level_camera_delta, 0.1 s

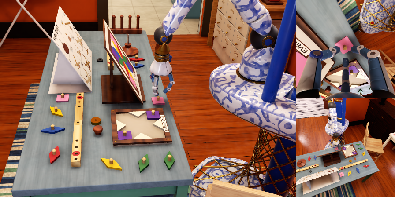R 82 773 1286, 0 100 1, 57 0 -82, 33, tips 0 -25 146, 22 12 146, -21 12 147. Base. Camera 834, 2 54 84, 100 -4 0

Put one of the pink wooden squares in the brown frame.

R500506502500500500499t500500500i499500500m500500500 B500500500
